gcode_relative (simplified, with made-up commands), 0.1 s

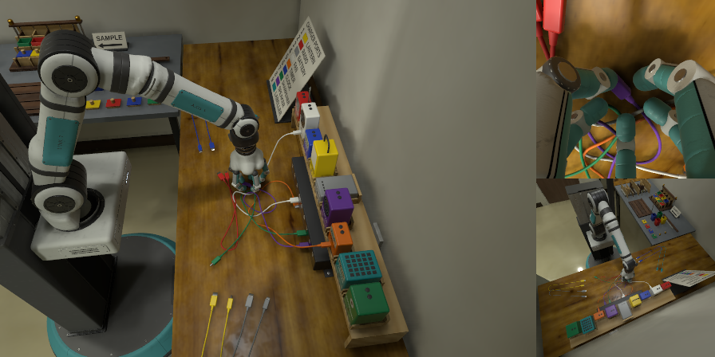R 543 86 22, 3 -2 -100, 85 -53 4, 34, tips 0 -25 146, 23 -8 147, 15 20 146, -14 20 147, -23 -7 147. Base. Camera 507 -608 906, 9 62 -78, 99 -13 1

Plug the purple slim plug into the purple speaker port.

G91 G1 X-0.3 Y0.1 Z-0.1 A0.0 B0.0 C0.0 S34.0
M100 (middle) -1.1 -0.2 -0.4
